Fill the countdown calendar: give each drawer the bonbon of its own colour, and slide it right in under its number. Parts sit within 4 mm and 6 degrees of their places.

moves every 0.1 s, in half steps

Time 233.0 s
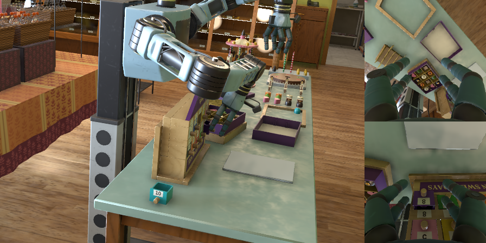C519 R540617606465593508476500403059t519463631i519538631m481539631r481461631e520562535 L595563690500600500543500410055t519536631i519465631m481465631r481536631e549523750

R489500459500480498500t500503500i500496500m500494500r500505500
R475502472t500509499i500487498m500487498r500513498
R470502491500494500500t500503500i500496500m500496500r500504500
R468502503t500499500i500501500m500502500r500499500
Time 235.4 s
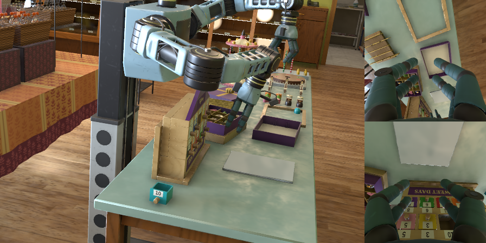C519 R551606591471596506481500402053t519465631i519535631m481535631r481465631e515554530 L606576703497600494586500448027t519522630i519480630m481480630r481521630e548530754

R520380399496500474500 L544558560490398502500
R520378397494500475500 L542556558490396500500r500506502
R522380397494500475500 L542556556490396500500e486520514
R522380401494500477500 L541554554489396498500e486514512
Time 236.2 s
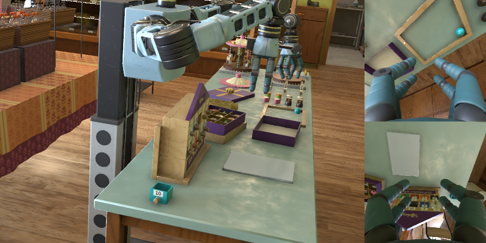C519 R559567558498600501481501402054t519465631i519535631m481535631r481465631e498541522 L622596723512598486575500566032t519524631i519476631m481476631r481524631e544539759

R504468473e494480501 L541552552494396489500e495512505
L541552552496396488500e504514499
L543554554498396488500
L543556556498396488500
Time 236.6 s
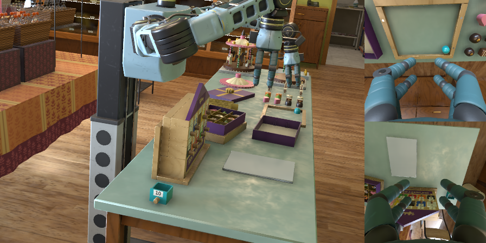C519 R560563555500600500481500402054t519465631i519535631m481535631r481465631e497538522 L629605732524597495521500598032t519524631i519476631m481476631r481524631e544542759

L548558557500398488500
L550562559502400488500
L550560559504408489500
L547556555504422489500
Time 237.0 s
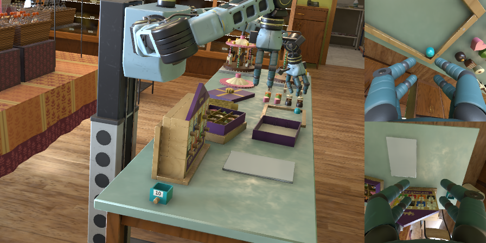C519 R560564555500600500481500402054t519465631i519535631m481535631r481465631e497538522 L638616744528595512461500592032t519524631i519476631m481476631r481524631e551543754

L538546545505440491500
R498498498 L527534532503460493500
L515520518504478497500
L507508507502490498500
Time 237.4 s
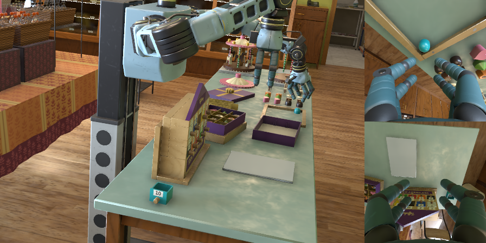C519 R560563555500600500481500402054t519465631i519535631m481535631r481465631e497538522 L644624751526594521436500577032t519524631i519476631m481476631r481524631e558546748

L500500502
hold
hold
L497514496500504500500
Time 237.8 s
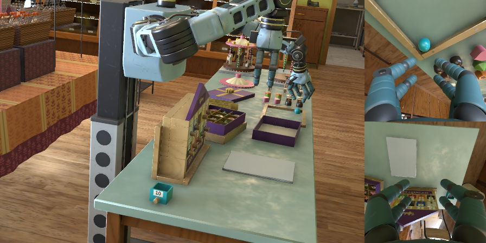C519 R560563555500600500481500402054t519465631i519535631m481535631r481465631e497538522 L645624751526594522435500576032t519524631i519476631m481476631r481524631e558546747

L495532495500506502500
L495546495500508502500
R498500500 L496548499
L496540499
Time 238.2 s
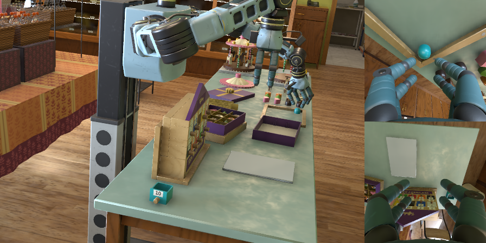C519 R560563555500600500481500402054t519465631i519535631m481535631r481465631e497538522 L644631750526594521438500578032t519524631i519476631m481476631r481524631e559549746

L498526498t500495500i500504500m500504500r500495500
L498512498
Li500505500m500504500r500495500
Lt500495500i500504500m500504500r500495500
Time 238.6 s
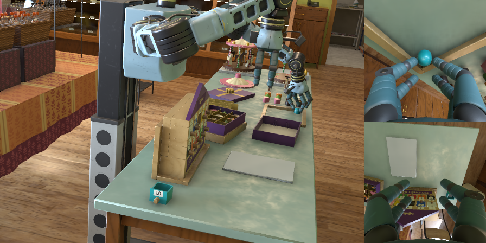C519 R560563555500600500481500402054t519465631i519535631m481535631r481465631e497538522 L644634750526594521438500578024t519520631i519479631m481479631r481520631e560551745

L498500500t500495500i500504500m500504500r500495500
Li500504500m500504500
Lt500499499i500503499m500502499r500497499
Lt500497498i500507497m500505498r500495497
Lr500495498
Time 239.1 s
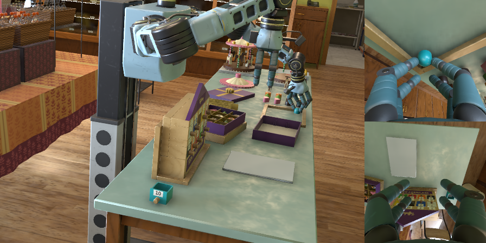C519 R560563555500600500481500402054t519465631i519535631m481535631r481465631e497538522 L644635750526594521438500578020t519517631i519481631m481484630r481515630e560551745

Lt500495499i500508498m500504499r500495499
hold
Li500507499
Li500507498
L498488500
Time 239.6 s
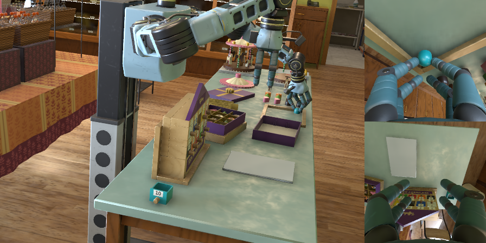C519 R560563555500600500481500402054t519465631i519535631m481535631r481465631e497538522 L644635750526594521438500578019t519517631i519482631m481488629r481510629e560551745

L496474499500502500500
L495454497500516498500
L491444491500534498500
L483448481500560500500
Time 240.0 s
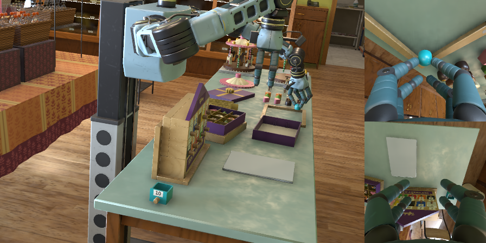C519 R560564555500600500481500402054t519465631i519535631m481535631r481465631e497538522 L644628750529594519445500583019t519517631i519482631m481488629r481510629e557548748

L474458468500582500500
L472472462500596500500
L471480460500602500500
L474486462500604500500
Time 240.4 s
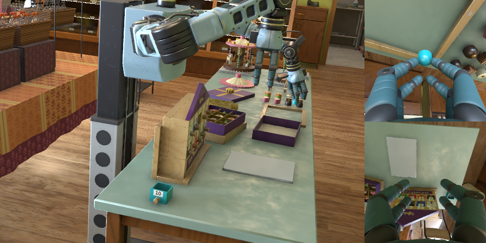C519 R560563555500600500481500402054t519465631i519535631m481535631r481465631e498538522 L640623743534594502495500600019t519517631i519482631m481488629r481510629e549547756

L476490461500604500500
L476492463500604500500
L476492465500604500500
L478492465500604500500
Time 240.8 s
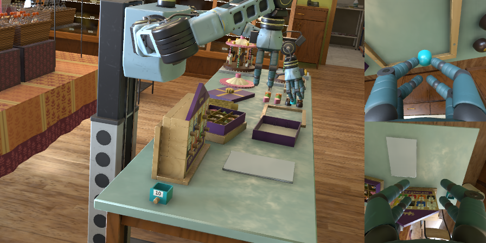C519 R560563555500600500481500402054t519465631i519535631m481535631r481465631e498538522 L636621737528594482555500583019t519517631i519482631m481488629r481510629e547548757

L478494465498604500500
L480494465498606500500
L480494467500606500500e539502467
L480494467500606500500e546500458
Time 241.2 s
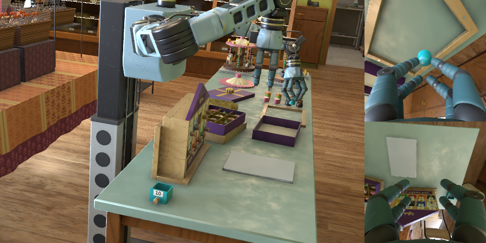C519 R560563555500600500481500402054t519465631i519535631m481535631r481465631e498538522 L632621730511594468594500534019t519517631i519482631m481488629r481510629e552549754

L480492467500604500500
L480492467500604500500
L480494467500604500500
L480496467500604500500
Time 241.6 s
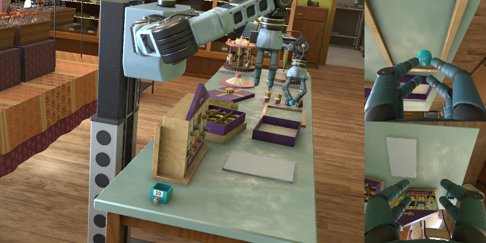C519 R560563555500600500481500402054t519465631i519535631m481535631r481465631e497538522 L629620725490594467596500472019t519517631i519482631m481488629r481510629e559550746

L480494467500604500500
L480494465500604500500
L478494465500604500500
L478494463500604500500
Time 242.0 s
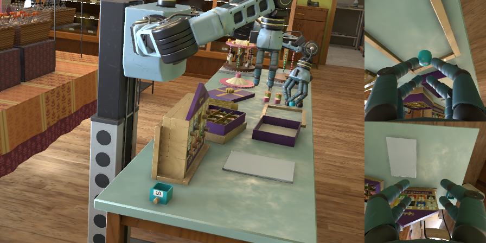C519 R560563555500600500481500402054t519465631i519535631m481535631r481465631e497538522 L625619719473594480560500420019t519517631i519482631m481488629r481510629e565550738

L478492463500604500500
L478492463500604500500
Re502498502 L478492463500604500500e514484475
L476494463500604500500
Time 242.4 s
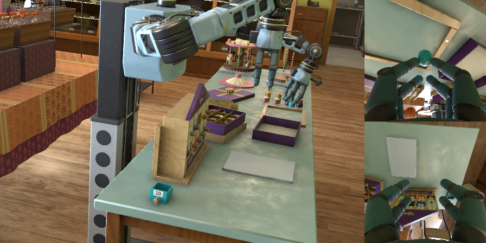C519 R560564555500600500481500402054t519465631i519535631m481535631r481465631e497538522 L622618713466594500501500400019t519517631i519482631m481488629r481510629e568549733

L476494461500602500500
L473494460500602502500
L473492460500602502500
L471494460500604500500
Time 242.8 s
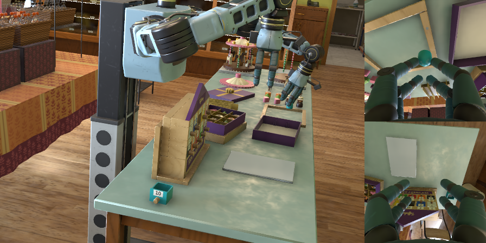C519 R560564555500600500481500402054t519465631i519535631m481535631r481465631e497538522 L618617706472594521441500419019t519517631i519482631m481488629r481510629e568546732

L471492458500602500500
L469494456498600500500e497480505
L468492454500598502500
L469492456500586502500
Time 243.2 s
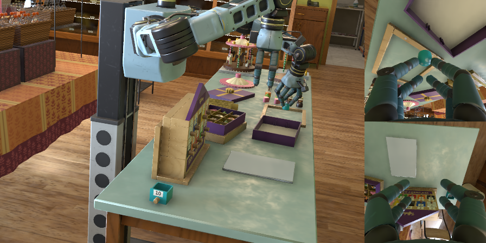C519 R560563555500600500481500402054t519465631i519535631m481535631r481465631e497538522 L613616699490594533405501469019t519517631i519482631m481488629r481510629e567543734

L472494462500572502500
L477494471498552500500
L485496480498534500500
L491498491498518500500
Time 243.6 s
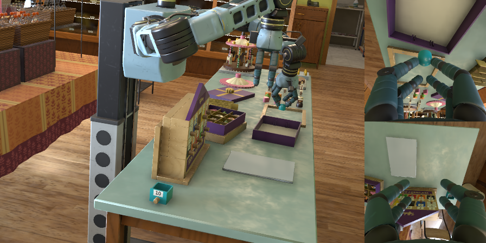C519 R560564555500600500481500402054t519465631i519535631m481535631r481465631e497538522 L609615693502594534400501505019t519517631i519482631m481488629r481510629e567541735

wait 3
L498498500
hold
L498498502
hold
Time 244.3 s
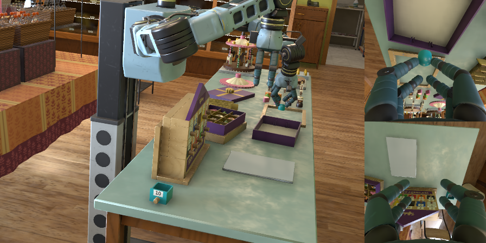C519 R560564555500600500481500402054t519465631i519535631m481535631r481465631e497538522 L609615693503594534400500508019t519517631i519482631m481488629r481510629e566541735

hold
hold
hold
B497494496
B492484489
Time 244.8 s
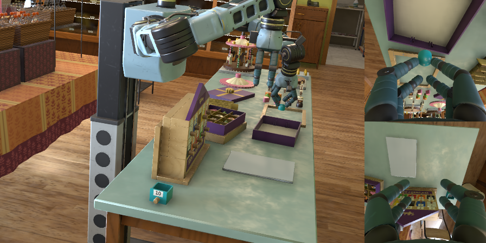C519 R560563554500600500481500402054t519465631i519535631m481535631r481465631e496538521 L609615692503594534400500508019t519517631i519482631m481488629r481510629e566541734

L495496497502500500500 B486473482
B480463476
B475454470
L493496495 B472448466
